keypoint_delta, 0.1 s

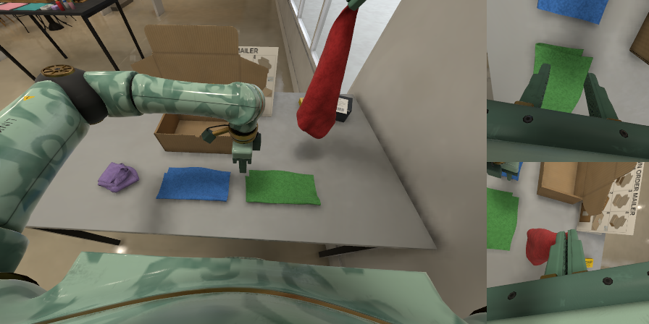R 195 74 392, -48 81 32, -29 -49 82, 3. L 0 414 278, 1 100 0, 6 0 100, 46. Base. Head 3 56. Camera 577, 0 83 56, 100 0 0

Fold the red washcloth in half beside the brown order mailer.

R499500500499497504502502497 L499500500501500500501500500 B477532501
